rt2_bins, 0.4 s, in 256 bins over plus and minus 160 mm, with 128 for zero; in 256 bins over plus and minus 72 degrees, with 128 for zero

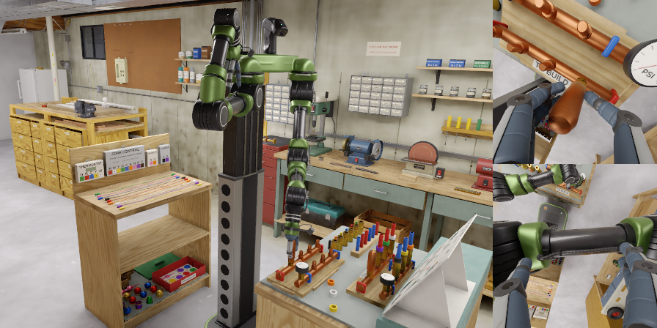R 144 -381 1643, 0 0 -100, 39 -92 0, 126, tips 0 -75 146, 12 74 147, -12 74 147. L 391 -280 988, -9 23 -97, 37 -90 -24, 28, tips 0 23 146, 12 -23 147, -12 -23 146. Base. Camera 1115 -1465 1733, -61 74 -27, 77 64 3

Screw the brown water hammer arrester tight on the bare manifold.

0 128 128 128 128 128 128 0 128 128 128 128 128 128 128 128 128 128 128 128 128 128 121 208 128 128 128 128 131 128 128 129 128 128 128 128
